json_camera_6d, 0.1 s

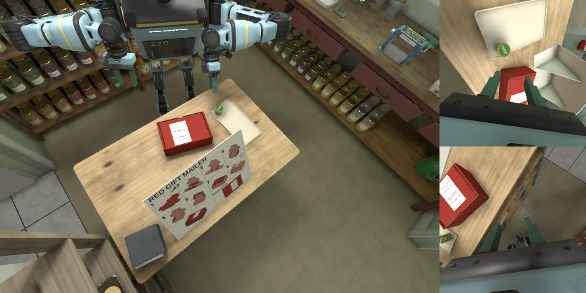R -395 -275 905, -2 68 74, -100 -7 4, 50. L -30 -269 970, 4 81 58, 25 55 -79, 50. Base. Camera 950, 10 -40 -91
{"right": {"position": [-0.395, -0.275, 0.905], "rotation": [-0.083, 0.732, -0.676, -0.996, -0.074, 0.042], "gripper": 0.050}, "left": {"position": [-0.030, -0.269, 0.970], "rotation": [0.966, -0.178, 0.185, 0.254, 0.553, -0.794], "gripper": 0.050}, "base": [0.000, 0.000, 0.000]}

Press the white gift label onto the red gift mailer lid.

{"done": true}
